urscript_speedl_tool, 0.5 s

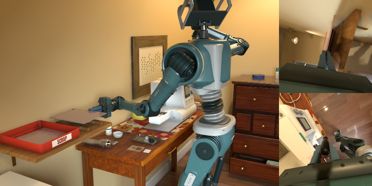R 371 177 1865, 1 100 0, 72 0 -69, 25. L -261 406 1452, -68 0 -73, 0 100 1, 3. Base. Camera 1382, 0 21 98, 100 2 0

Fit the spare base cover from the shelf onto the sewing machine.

speedl(in_tool([0.000, 0.000, 0.000, 0.00, 0.00, 0.00]), a=5) # right
rq_move(254) # right
speedl(in_tool([-0.001, -0.001, -0.001, 0.00, 0.00, 0.00]), a=5) # left
rq_move(255) # left
set_base([0.000, 0.000, 0.000])
